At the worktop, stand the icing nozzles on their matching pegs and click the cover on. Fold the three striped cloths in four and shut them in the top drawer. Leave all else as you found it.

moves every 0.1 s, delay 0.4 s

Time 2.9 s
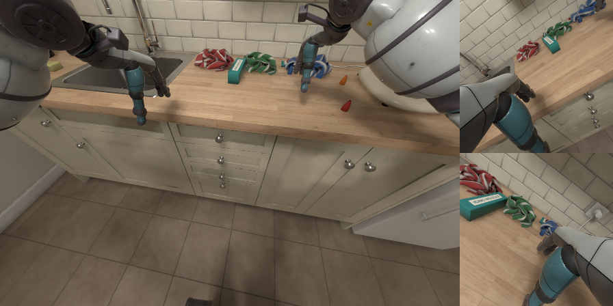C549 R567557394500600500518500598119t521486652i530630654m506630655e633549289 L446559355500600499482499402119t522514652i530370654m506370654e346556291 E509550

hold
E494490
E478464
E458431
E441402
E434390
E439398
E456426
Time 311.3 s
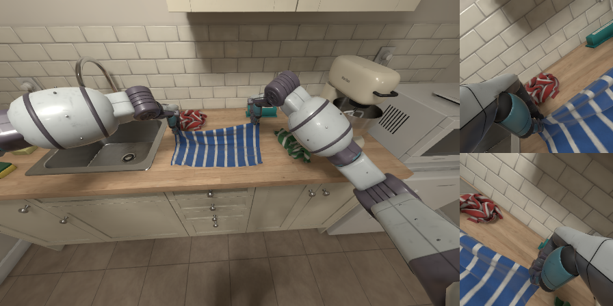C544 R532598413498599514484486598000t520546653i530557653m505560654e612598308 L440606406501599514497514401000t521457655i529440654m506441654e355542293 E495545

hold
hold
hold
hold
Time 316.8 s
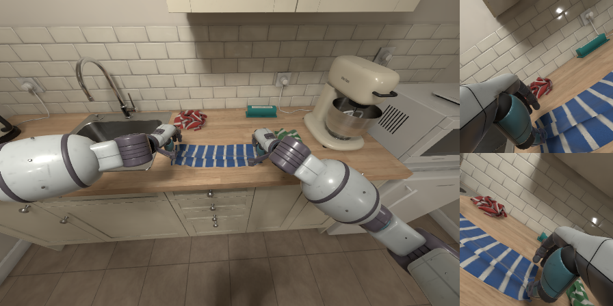C544 R531611375498595532491467594044t521526653i530590655m506591654e626614278 L444611382503594533492533406044t522474653i530410654m506410654e344550276 E495545

R483504504482496497500 L514504503482501501500
R488504504483497498500 L510505503484501502500e517488523
R494506503489498499500 L505506502489501501500
R498508501495499499500 L502507500494500500500
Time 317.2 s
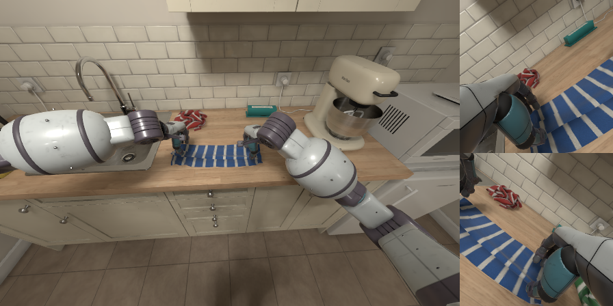C544 R522612376500600507486493599044t521526653i530590655m506591654e614613293 L451613382501600507490507401044t522474653i530410654m506410654e351545288 E495545

R500511499 L500512497
R500511499 L500512498
R500513499 L500514499
R500514499 L500514500
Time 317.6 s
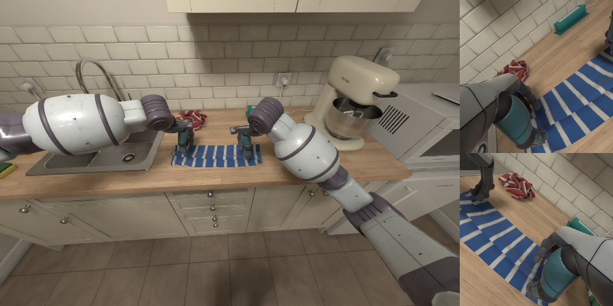C544 R519615376502600491483510598044t521526653i530590655m506591654e607611299 L454616382499600491489491401044t522474653i530410654m506410654e356543295 E495545

R500511499 L500512501
R500508500 L500508500
L500504500
hold
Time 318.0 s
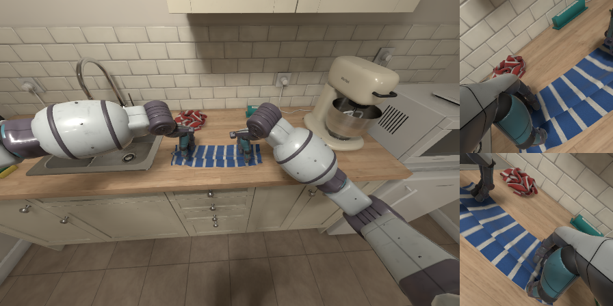C544 R519621376502599490483510598044t521526653i530590655m506591654e608614297 L454622381499599489490489401044t522474653i530410654m506410654e357546295 E495545

hold
hold
R500501499 L500500499
R500502498 L500501498
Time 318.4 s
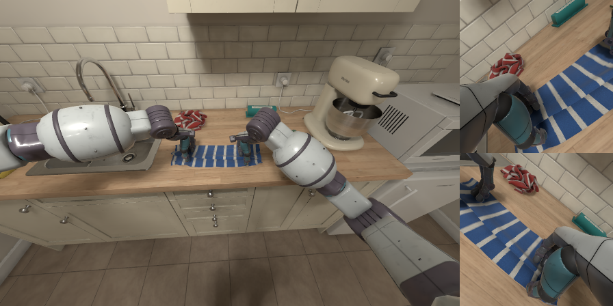C544 R519623376502599490483510598044t521526653i530590655m506591654e608614296 L454624382499599490490490401044t522474653i530410654m506410654e357547296 E495545

R501502497499501501500 L500501496
R501501495 L500501495500501501500
R501500494 L500500494
R500500493 L500500493e498498498
R500500492e505499498 L500500491e497497497
R501500490 L501500490e496498496
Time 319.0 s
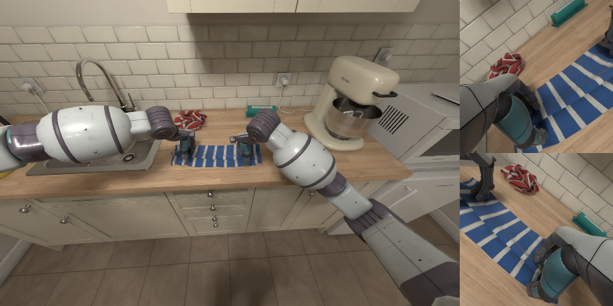C544 R519624375501599489483511598044t521526653i530590655m506591654e608615295 L454624380499599490489490401044t522474653i530410654m506410654e357547295 E495545

R501500490 L501500489e496499495
R500500490 L501501489
R500500492 L500500491
R500501494 L500501494
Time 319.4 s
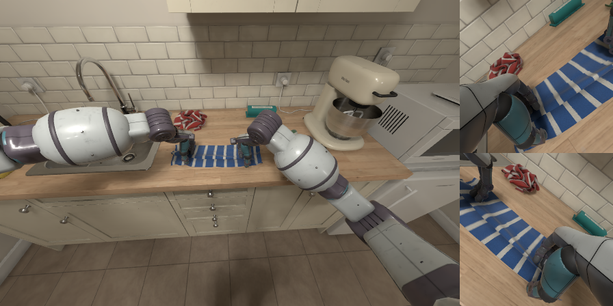C544 R519624372501599489483511598044t521526653i530590655m506591654e610615294 L454624377498599490489490401044t522474653i530410654m506410654e355547293 E495545

L501500497
hold
L500500500
hold
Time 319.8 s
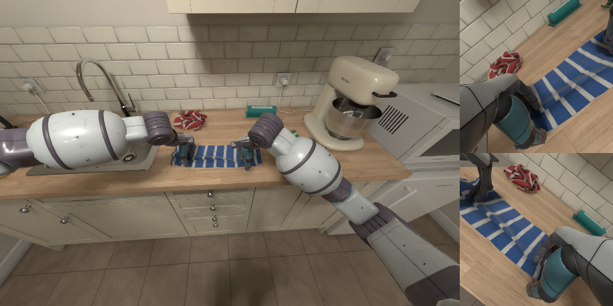C544 R519624368501599489483511598044t521526653i530590655m506591654e611616292 L454625373498599490489490401044t522474653i530410654m506410654e354547292 E495545

R500500499
R500500497 L500500497
R500500494 L500500495
R501500492 L500500492
